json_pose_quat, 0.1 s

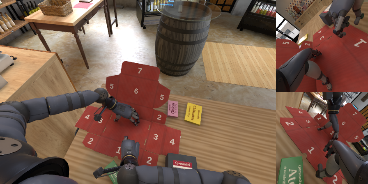R 282 138 827, 10 4 -99, 91 39 11, 31, tips 15 15 107, 16 78 107, 6 44 74, -10 40 66, -21 40 59. L 432 209 813, 1 -5 -100, -15 99 -5, 96, tips 15 16 120, 21 -106 124, 5 -111 124, -13 -107 122, -28 -104 102. Base. Head 20 50. Camera 118 25 1495, 61 22 -76, 34 -94 0
{"right": {"position": [0.282, 0.138, 0.827], "rotation": [0.031, 0.549, 0.834, 0.045], "gripper": 0.031, "thumb": [0.015, 0.015, 0.107], "index": [0.016, 0.078, 0.107], "middle": [0.006, 0.044, 0.074], "ring": [-0.010, 0.040, 0.066], "little": [-0.021, 0.040, 0.059]}, "left": {"position": [0.432, 0.209, 0.813], "rotation": [0.004, -0.076, 0.997, -0.024], "gripper": 0.096, "thumb": [0.015, 0.016, 0.120], "index": [0.021, -0.106, 0.124], "middle": [0.005, -0.111, 0.124], "ring": [-0.013, -0.107, 0.122], "little": [-0.028, -0.104, 0.102]}, "base": [0.000, 0.000, 0.000], "head": [0.349, 0.872]}

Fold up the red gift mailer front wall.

{"right": {"position": [0.286, 0.139, 0.825], "rotation": [0.030, 0.549, 0.834, 0.043], "ring": [-0.009, 0.040, 0.066], "little": [-0.021, 0.039, 0.059]}, "left": {"position": [0.435, 0.216, 0.800], "rotation": [0.001, -0.079, 0.997, -0.010], "gripper": 0.095, "thumb": [0.008, 0.016, 0.120], "middle": [0.000, -0.099, 0.127]}}
